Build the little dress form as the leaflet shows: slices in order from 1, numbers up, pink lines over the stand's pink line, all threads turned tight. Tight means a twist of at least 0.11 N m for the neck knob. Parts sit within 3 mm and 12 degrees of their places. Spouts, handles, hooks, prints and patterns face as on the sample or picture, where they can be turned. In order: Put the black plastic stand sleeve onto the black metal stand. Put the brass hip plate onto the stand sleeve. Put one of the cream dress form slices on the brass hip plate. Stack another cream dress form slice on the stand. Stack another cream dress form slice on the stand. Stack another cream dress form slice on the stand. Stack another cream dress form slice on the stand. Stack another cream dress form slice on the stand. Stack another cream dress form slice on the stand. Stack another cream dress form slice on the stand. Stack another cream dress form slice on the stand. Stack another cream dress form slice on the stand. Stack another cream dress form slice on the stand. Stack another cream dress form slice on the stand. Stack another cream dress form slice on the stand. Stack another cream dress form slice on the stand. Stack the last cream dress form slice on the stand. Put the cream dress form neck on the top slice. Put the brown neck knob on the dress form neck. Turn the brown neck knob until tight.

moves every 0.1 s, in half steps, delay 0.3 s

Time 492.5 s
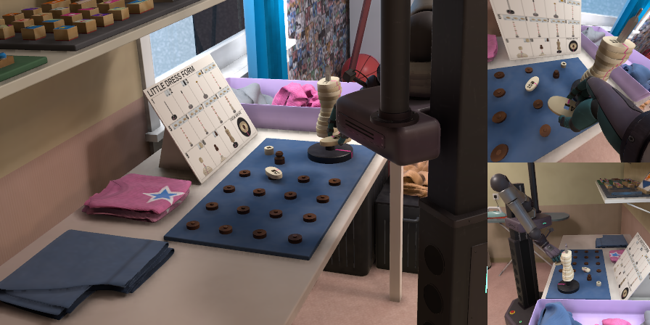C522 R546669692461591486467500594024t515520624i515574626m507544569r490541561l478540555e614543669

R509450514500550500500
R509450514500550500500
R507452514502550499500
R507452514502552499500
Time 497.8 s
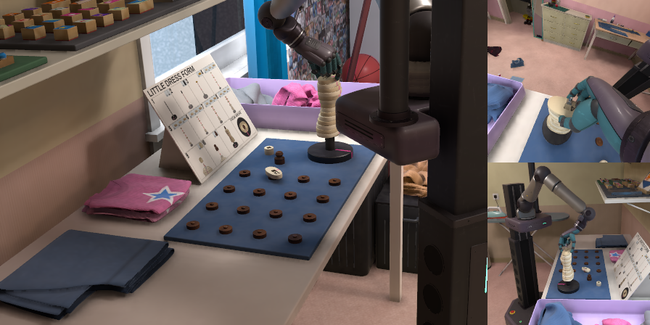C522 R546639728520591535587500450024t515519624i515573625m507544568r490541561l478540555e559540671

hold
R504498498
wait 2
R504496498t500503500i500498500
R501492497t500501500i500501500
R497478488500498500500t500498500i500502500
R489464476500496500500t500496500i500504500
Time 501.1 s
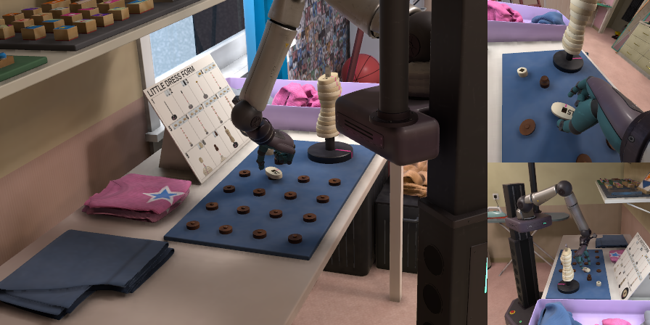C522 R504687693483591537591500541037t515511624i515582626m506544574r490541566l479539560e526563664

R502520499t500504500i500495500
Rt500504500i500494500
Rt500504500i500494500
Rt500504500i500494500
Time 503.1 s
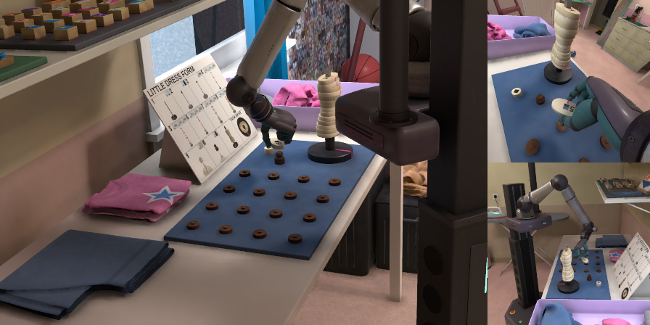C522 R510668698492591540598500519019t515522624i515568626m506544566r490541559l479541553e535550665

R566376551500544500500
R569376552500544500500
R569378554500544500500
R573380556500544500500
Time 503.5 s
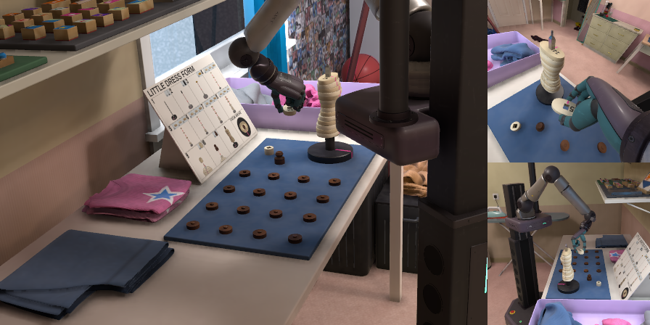C522 R520648707502591541600500494019t515522624i515568626m506544566r490541559l479541553e547538664

R579392560500542500500
R590412568500542500500
R590444568500538500500
R582480561500530500500t499507499l500500499
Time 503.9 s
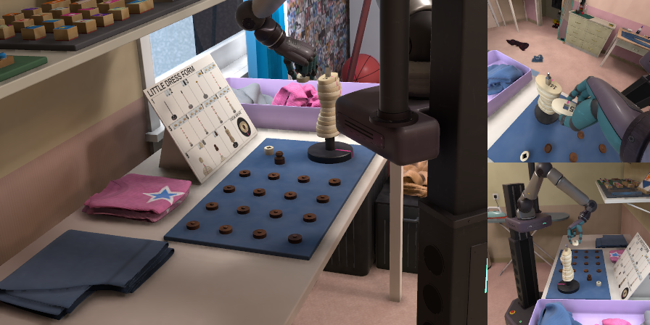C522 R531629716512591539596500471019t515522624i515568626m506544566r490541559l479541553e556531663

R560502543500520500500
R535508523
hold
R505500502502502499500
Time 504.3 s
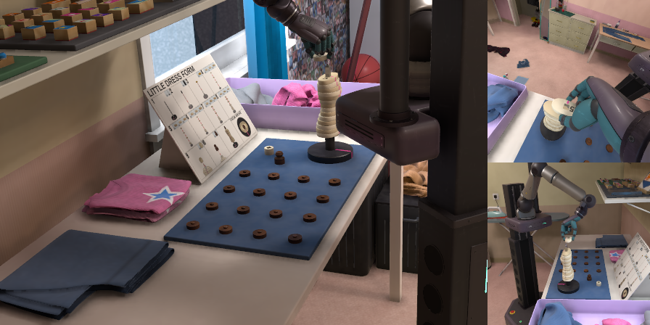C522 R544623726519592536589500454019t514522624i515568626m506544566r490541559l478541553e562532665

hold
hold
R504510498500502500500
R506520499
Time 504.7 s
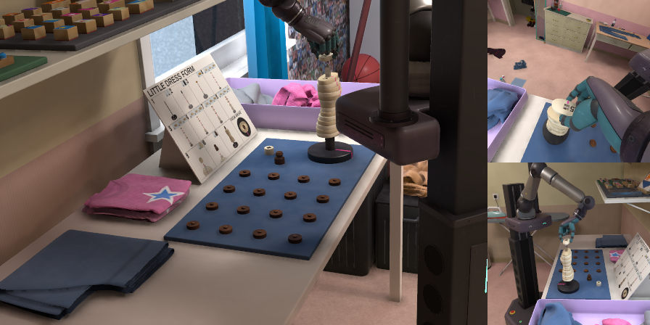C522 R546624728520591536588500452019t514522624i515568626m506544566r490541558l478541553e562533666

R506530499e491514509
R504534500
R502540499
R501544497
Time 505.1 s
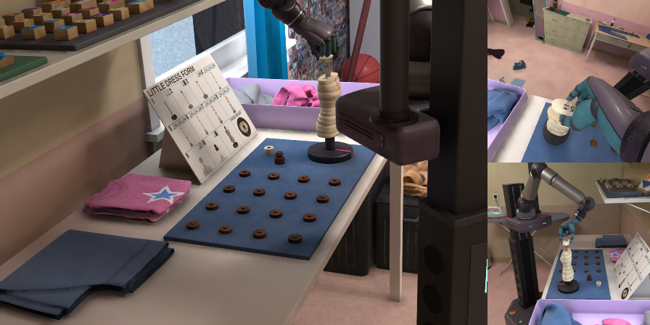C522 R546626728520591536587500451019t514522624i515568626m506544566r490541558l478541553e562534667

R501544497
R504538498
R504524498
hold
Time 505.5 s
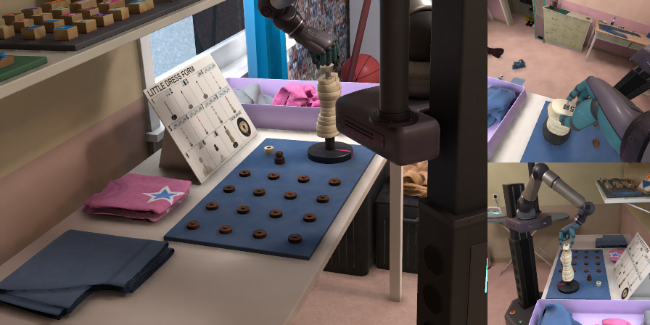C522 R546633728520591536587500451019t514522624i515568626m506544566r490541558l478541553e560537669

hold
Rt502507499
hold
hold
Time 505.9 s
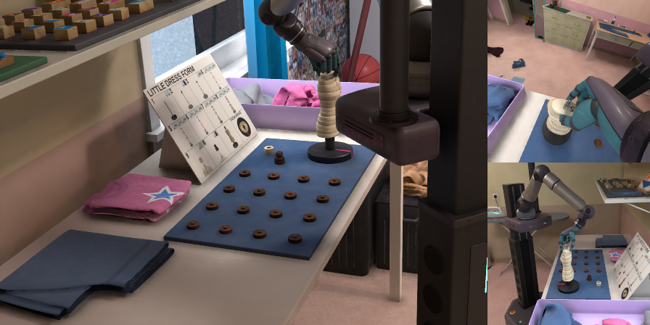C522 R546636728520591536587500451019t514522624i515568626m506544566r490541558l478541553e560538670

Rt500504499i501497499
R502492499t499500500i500500501
R500474496t500498500i500502500
R495450489500498500500t500496500i500504500
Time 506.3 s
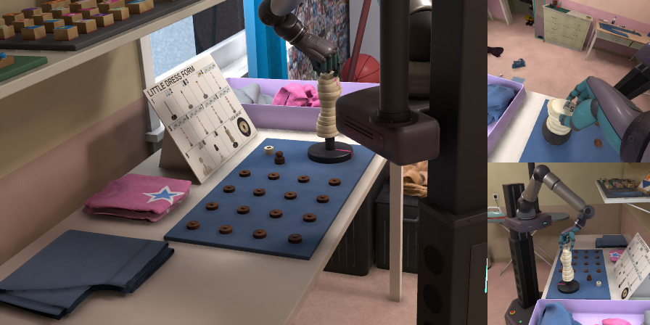C522 R546636728520591536587500451019t515522624i515568626m506544566r490541558l478541553e560538670

R482434480500490500500t500493500i500509499m500500502r500500502l500500502
R466434470500482500500t500496500i500507500m500501503l500499504
R440466462500472500500t501499500i500503500m500500506
R420508458500466500500m500500505r500500502l500500503
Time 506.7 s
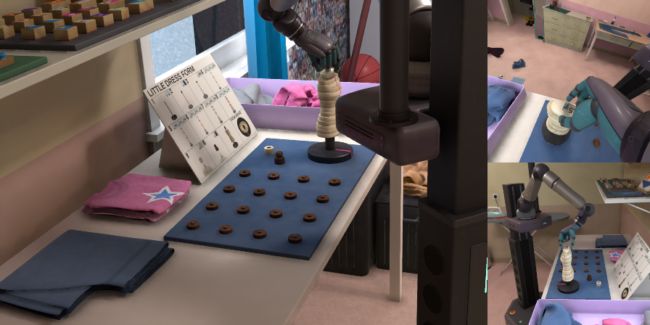C522 R545631727520591536588500452026t514517624i515573626m506544566r490541559l478541553e560535668

R408550459500462500500t501501500m500499504
R408578468500462500500m500500502r500500502l501500502
R415596485500460500500t500501500m500500502r500500502
R426606502500460500500
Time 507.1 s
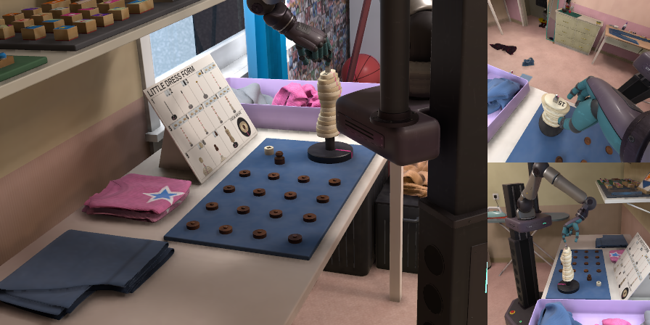C522 R534629721514591539595500468029t515516624i515577626m506544572r490541562l478540557e557532664

R437612521500460500500r499500502l500499501
R445616533499460503500
R451618541499460503500
R454616548501460502500r500499501
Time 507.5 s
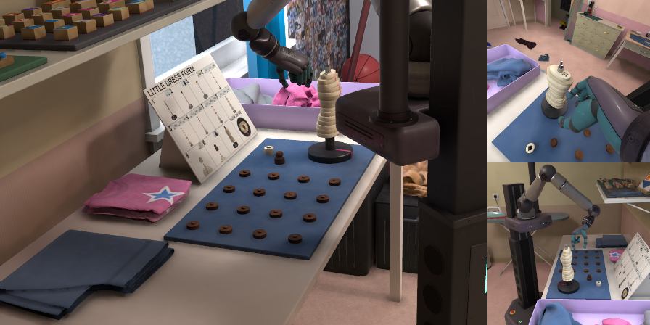C522 R520645720505591540599499489028t515517624i515577626m506544574r490541564l479539559e548542667

R457616554501460502500
R460616556500460500500
R461616558500460500500r500500501
R463612557501460502500
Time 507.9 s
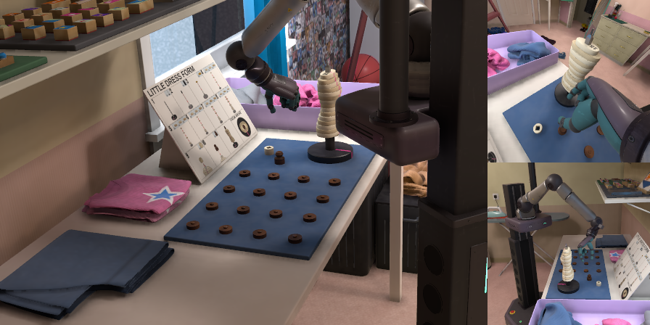C522 R512664727496591540599500511028t515517624i515577626m506544574r490540565l478539559e541555672

R468598550501466502500
R477576540501472502500e481570507
R487548524
R494522511503490501500
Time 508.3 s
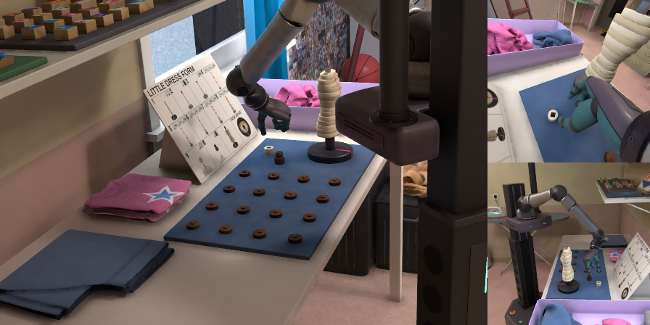C522 R505682736488592538595500531028t515517624i515577626m506544574r490540566l478539559e537571675

hold
hold
R502498499500500500500
R502498499
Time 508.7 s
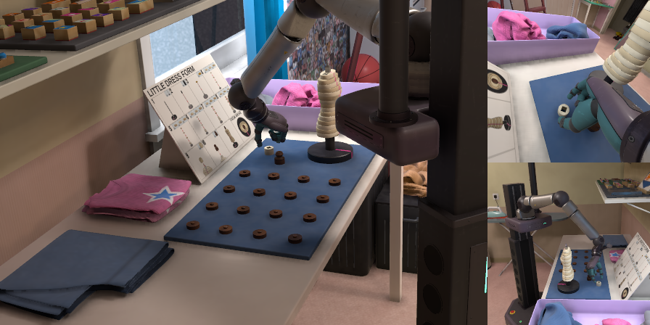C522 R502689739484591538592500539028t515517624i515577626m506544574r490540566l478539559e535576675

hold
hold
R502510499
R503520501
R502530499
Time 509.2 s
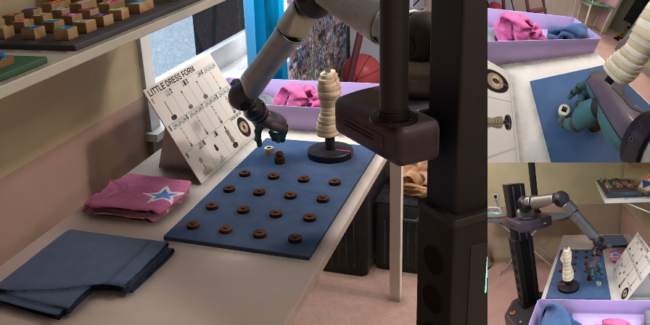C522 R502689739485591537592500539028t515517624i515577626m506544574r490540566l478539559e535576675

R502530499
R502522499
R502510499
hold
